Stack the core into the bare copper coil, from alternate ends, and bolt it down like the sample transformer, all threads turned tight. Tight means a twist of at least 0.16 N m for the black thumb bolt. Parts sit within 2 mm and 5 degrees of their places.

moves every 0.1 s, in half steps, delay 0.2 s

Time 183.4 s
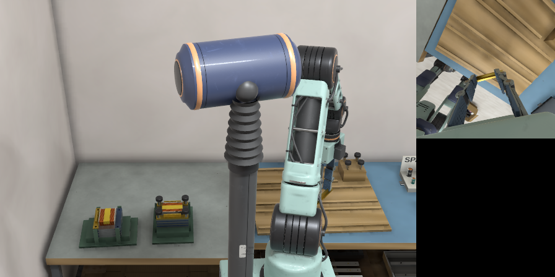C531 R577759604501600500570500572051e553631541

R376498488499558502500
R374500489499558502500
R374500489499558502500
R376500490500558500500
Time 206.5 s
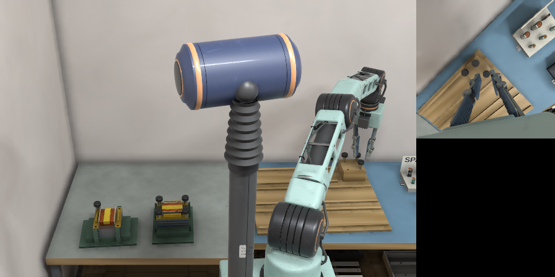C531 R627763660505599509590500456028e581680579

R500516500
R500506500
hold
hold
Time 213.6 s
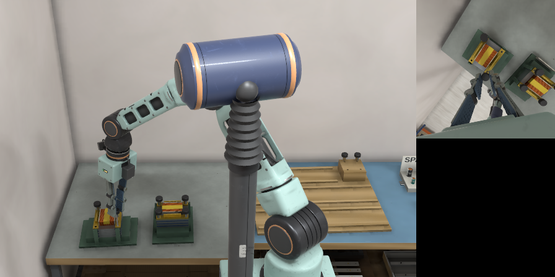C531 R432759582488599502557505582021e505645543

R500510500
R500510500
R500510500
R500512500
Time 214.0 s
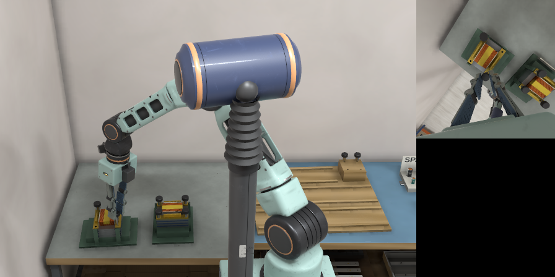C531 R432762582488599502557505582021e504646544

R500512500
R500512500
R502510501
R502510501
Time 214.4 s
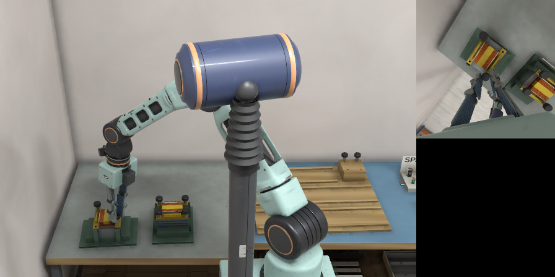C531 R432764582488599502557505582021e504647545

R500510500
R500510500
hold
hold
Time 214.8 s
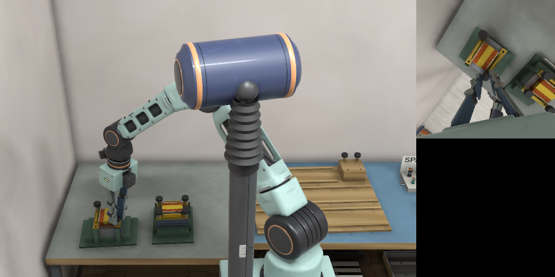C531 R432766582488599502557506582021e503648545

hold
hold
R502500501498500499513
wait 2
R498500499
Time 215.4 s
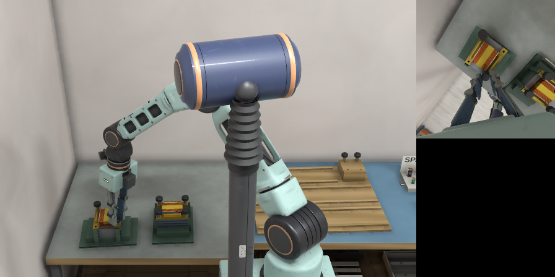C531 R432767583488599501557506582029e503648546

hold
hold
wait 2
R500482500
R506462502
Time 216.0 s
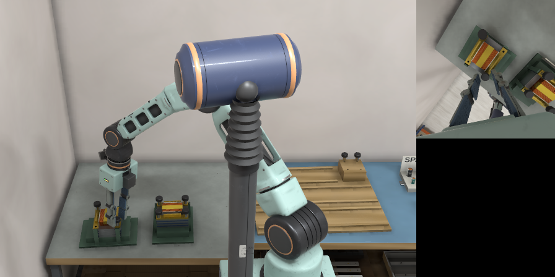C531 R432767583488599501557506582034e503648546

R527444512502506501500
R552440526502512501500
R585458542500518500500
R604486552500522500500
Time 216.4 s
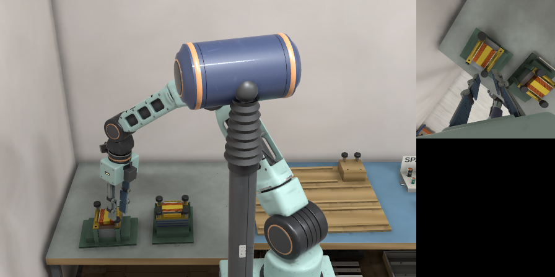C531 R436758584488599502560505580034e510642542

R613500557500524500500
R615500558501524498500
R613500557503524499500
R615500558503524499500
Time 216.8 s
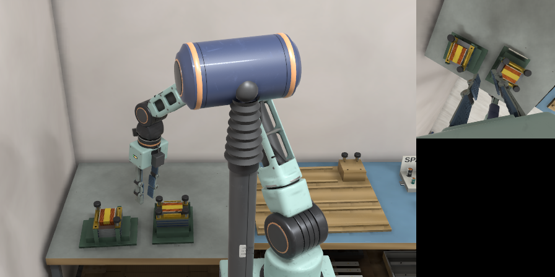C531 R459754596488599505572505569034e522636542

R616500556501524498500
R615500558501524498497
R613500557503524499500
R613500557503524499500
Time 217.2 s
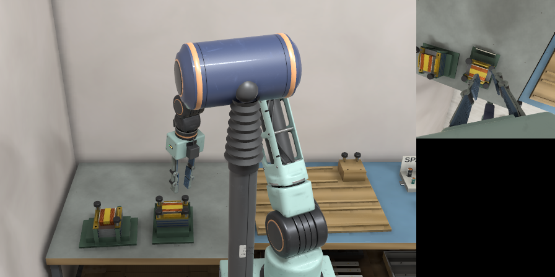C531 R485754608490599508584504555034e531634543

R615500558503524499500
R615500558501524498500
R613500557501524498500
R614500555503524499500
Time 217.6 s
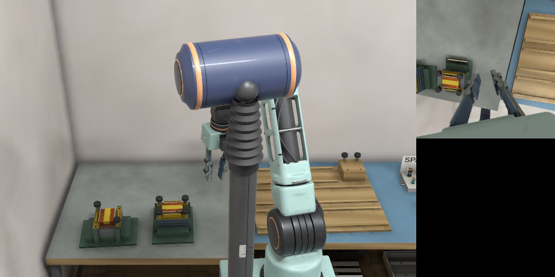C531 R510754621491599511592504538031e539634546

R613500557503524499500
R615500558503524497500
R613500557503524497500
R616500556503526499500
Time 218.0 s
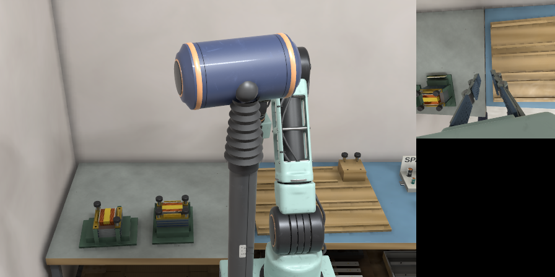C531 R536754633494599513598503521031e546637552

R616500556503526499500
R615502558501524498500
R613500557501522498500
R615500558503524497500
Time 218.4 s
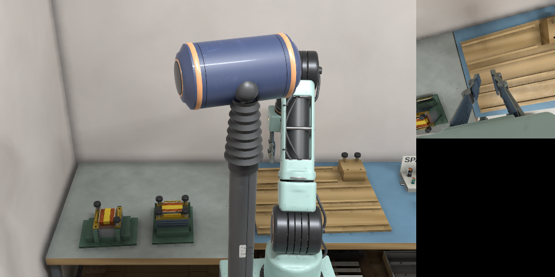C531 R561754645498599515600502502031e554644560

R613500557503524497500
R613502557503524497497
R613504557503524499500
R614504555503524499500
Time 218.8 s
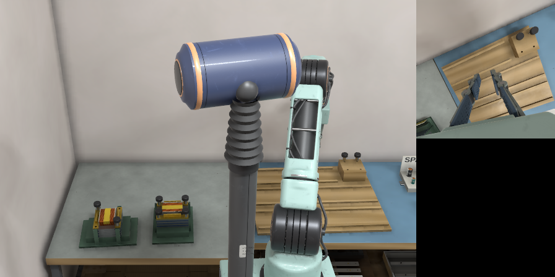C531 R587754658502599516599501484031e563655570

R601514550503522497500
R584526544503518497500
R553532530503510499500
R527530514503506499500
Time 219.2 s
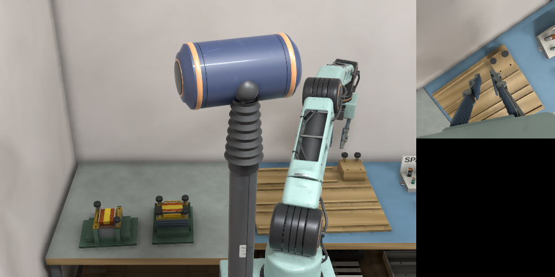C531 R610756668505599515594500467028e574675579

R506516507
hold
hold
R500500500
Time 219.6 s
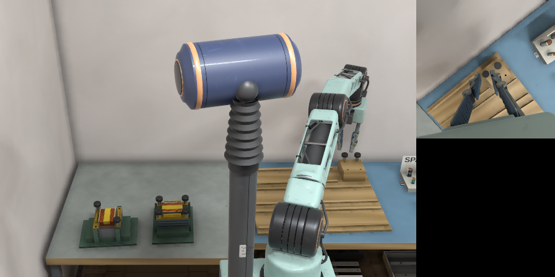C531 R615761671506599516593500463028e576680581

R500502500
R499514502
R499528502
R499534502
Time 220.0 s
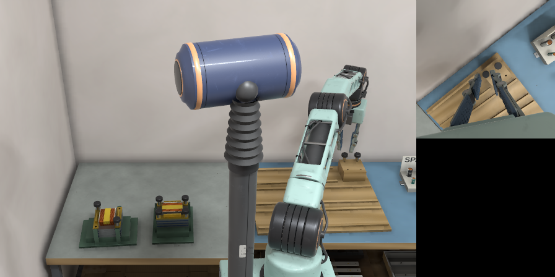C531 R616762671506598516593500463028e576680581

R500528500
R500516500
R500508500
hold
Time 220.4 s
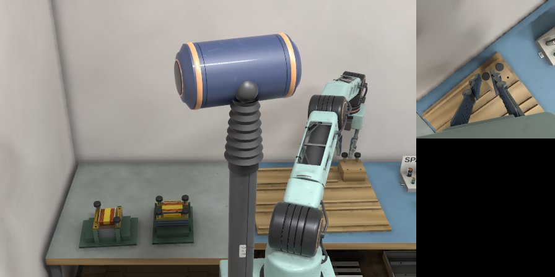C531 R615768672506598516593500463028e576683581

R500500500
R500500500500500500484
R500500500
hold
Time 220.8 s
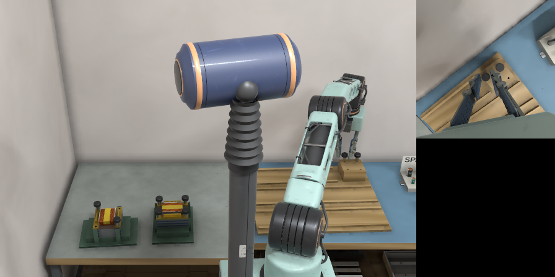C531 R615769672506598516593500463028e576683582

hold
hold
hold
hold
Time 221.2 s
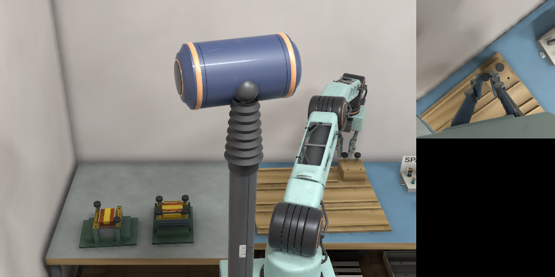C531 R616769672506598516593500463021e576683582

hold
R500480500
R500458500
R500428500
R494410498500498500500
R467408486498492499500
